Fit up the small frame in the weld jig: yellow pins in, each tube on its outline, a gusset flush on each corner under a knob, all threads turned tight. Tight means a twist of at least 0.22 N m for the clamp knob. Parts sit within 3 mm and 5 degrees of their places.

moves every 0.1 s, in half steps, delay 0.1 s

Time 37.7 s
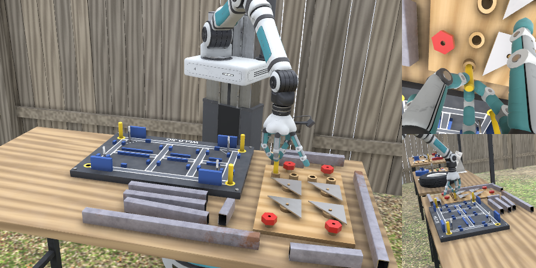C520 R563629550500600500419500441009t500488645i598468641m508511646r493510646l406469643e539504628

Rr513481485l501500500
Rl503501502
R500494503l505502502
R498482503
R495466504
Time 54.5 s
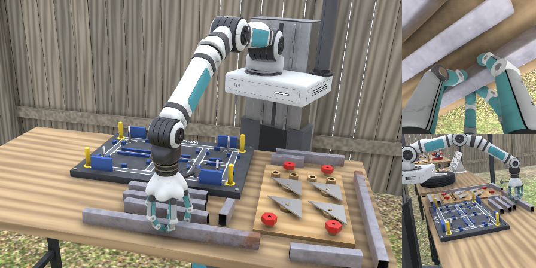C520 R477642472500600500477500403021t500483645i538482653m508517646r491517645l460482653e519529551

R496438527i497515499m491472482l515519495
R491430547t500528479i499514499r507473483l514519495
R486432568
R481442585
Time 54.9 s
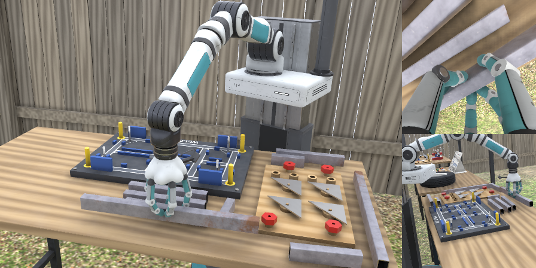C520 R476630479500600500477500403022t500484645i538482654m509518646r492519646l463484653e519513558

R482450590501502498500
R482458595
R482462598
R481466599500500500500
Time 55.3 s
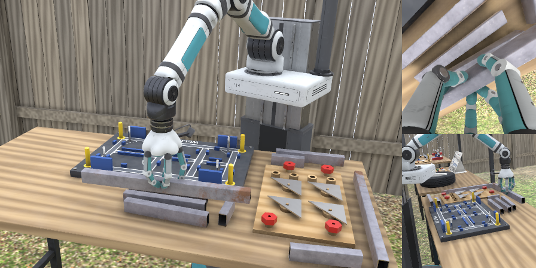C520 R472621499500600500477500403022t500484645i538482654m509518646r492519646l463484653e518497569

R481470599
R481474599
R479476598
R479480598500502500500
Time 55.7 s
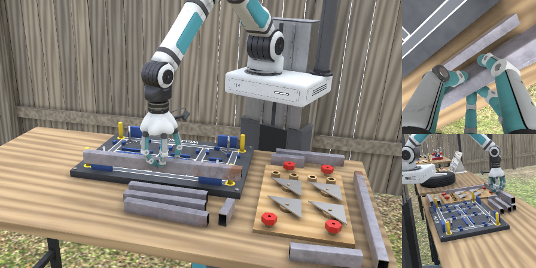C520 R468616520500600500477500403022t500484645i538482654m509518646r492519646l463484653e518486581

R481482599
R483486593
R485490580
R488498558
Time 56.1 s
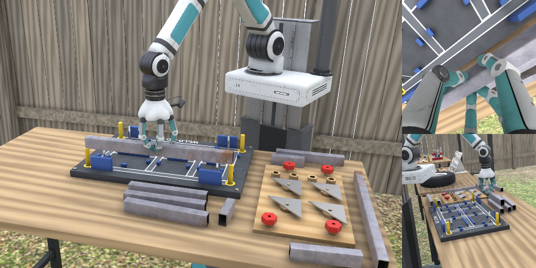C520 R464614541500600499476499403022t500484645i538482654m509518646r492519646l463484653e517479591

R494506535
R498506516
hold
R500494503
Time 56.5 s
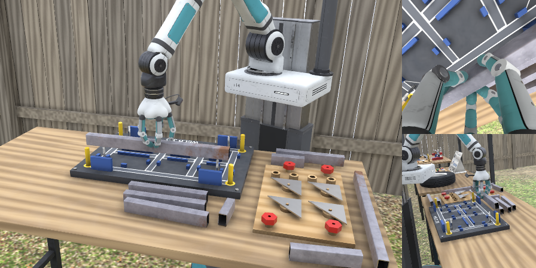C520 R462616547500600500476500403022t500484645i538482654m509518646r492519646l463484653e516479592

hold
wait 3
R502496501
hold
hold
